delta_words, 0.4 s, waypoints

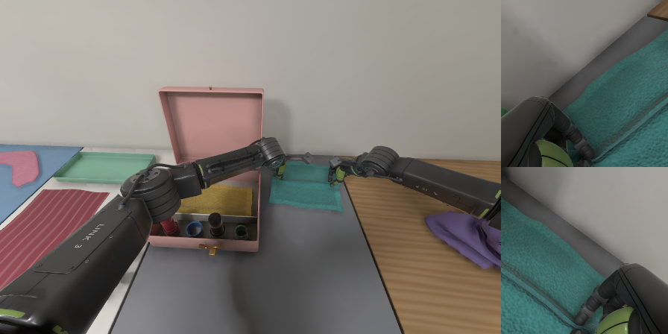R 294 523 458, -10 100 0, 1 0 100, 0, tips 15 35 123, 18 52 123, 7 44 65, -10 41 58, -21 41 53. L 110 523 481, 10 99 -4, -24 -2 -97, 0, tips 10 -42 121, 17 -53 123, 6 -43 64, -10 -41 58, -22 -41 52. Base. Head -3 44. Camera 545, 0 70 71, 100 0 0

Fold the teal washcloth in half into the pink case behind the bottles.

R up 38 near 1 tipaway 0t504524490i503480490m500501498r499501499l500501499 L left 1 up 37t508480491i504520491m500499499r499497498l500500499 B500500500 E500500
